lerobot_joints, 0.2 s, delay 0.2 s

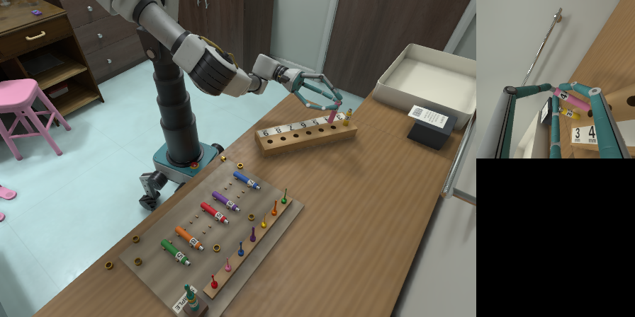R joints 64 8 -121 86 -16 -103 -55, 662 30 160, 97 -24 -8, -7 2 -100, 19, tips 0 -17 199, 13 7 200, -13 7 201. Torso joints 395. Base. Camera 724 -790 724, -31 60 -74, 89 45 -1
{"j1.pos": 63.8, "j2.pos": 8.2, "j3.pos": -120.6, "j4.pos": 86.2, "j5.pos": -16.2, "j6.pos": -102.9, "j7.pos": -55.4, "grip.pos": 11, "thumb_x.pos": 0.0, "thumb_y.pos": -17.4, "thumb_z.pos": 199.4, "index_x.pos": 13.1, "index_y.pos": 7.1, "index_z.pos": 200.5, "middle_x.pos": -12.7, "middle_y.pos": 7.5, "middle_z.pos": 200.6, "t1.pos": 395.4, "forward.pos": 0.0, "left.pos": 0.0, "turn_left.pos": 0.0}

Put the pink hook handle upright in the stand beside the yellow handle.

{"j1.pos": 60.5, "j2.pos": 5.1, "j3.pos": -120.9, "j4.pos": 78.0, "j5.pos": -20.8, "j6.pos": -101.5, "j7.pos": -54.1, "grip.pos": 2, "thumb_x.pos": 0.0, "thumb_y.pos": -13.6, "thumb_z.pos": 198.5, "index_x.pos": 1.9, "index_y.pos": 3.5, "index_z.pos": 196.7, "middle_x.pos": -1.4, "middle_y.pos": 3.7, "middle_z.pos": 196.9, "t1.pos": 395.0, "forward.pos": -0.1, "left.pos": 0.0, "turn_left.pos": 0.0}
